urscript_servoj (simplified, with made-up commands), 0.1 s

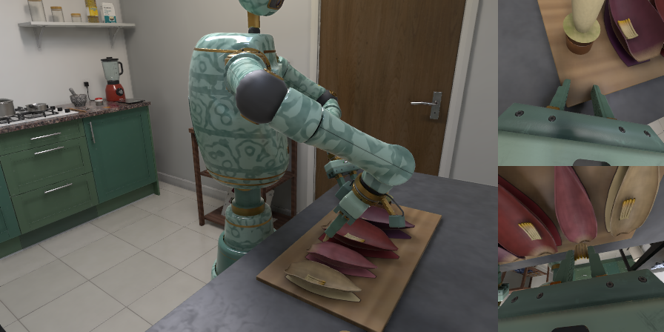R joints 93 81 -120 100 -101 99 13, 266 -429 99, -45 28 -85, -51 -86 -1, 26. L joints 62 20 -105 107 35 -55 68, 365 -71 27, 34 -55 -76, -85 -53 0, 40. Torso joints 416. Base. Camera 177 -1156 512, -14 93 -34, 99 13 -4
right: servoj([1.6312, 1.4213, -2.0897, 1.7519, -1.7678, 1.7194, 0.2207])
right: rq_move(195)
left: servoj([1.0764, 0.3479, -1.8277, 1.8619, 0.6077, -0.9603, 1.1850])
left: rq_move(163)
set_torso([0.416])
set_base([0.000, 0.000, 0.0000])

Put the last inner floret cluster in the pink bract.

right: servoj([1.6130, 1.4198, -2.0952, 1.7355, -1.7621, 1.6995, 0.2079])
right: rq_move(198)
left: servoj([1.0743, 0.3436, -1.8316, 1.8499, 0.6141, -0.9527, 1.1819])
